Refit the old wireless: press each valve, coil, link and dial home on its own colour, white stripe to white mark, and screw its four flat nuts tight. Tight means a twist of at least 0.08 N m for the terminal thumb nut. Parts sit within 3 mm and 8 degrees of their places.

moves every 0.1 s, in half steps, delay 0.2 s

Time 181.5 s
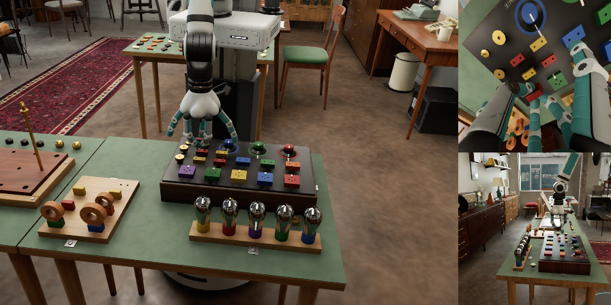C532 R494621458499600500489500401008t500488646i589471645m506510646r494510645l409471644e492469507

R534512507t500523484i498501501m490479485r510482487l503500501
R518508505t500522485i499501501m491480486r509483488l502500501
hold
Rr509482488
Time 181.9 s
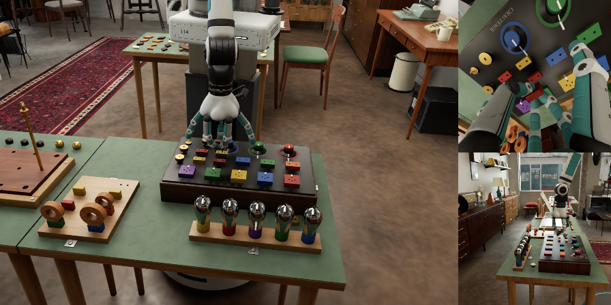C532 R502624459500600500489500401008t500488646i588471646m506510646r493510646l411471645e497470506

hold
R498500501i501499499
R496508502502504499500
R496518502504506498500
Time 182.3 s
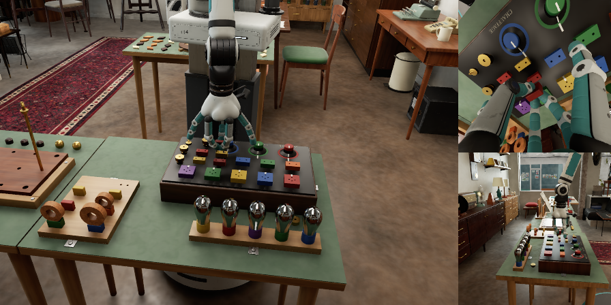C532 R502624459500600500489500401008t500487646i588472646m507510646r493510646l411471646e497470505

R496524502
R498524501
R498520501
R498514501
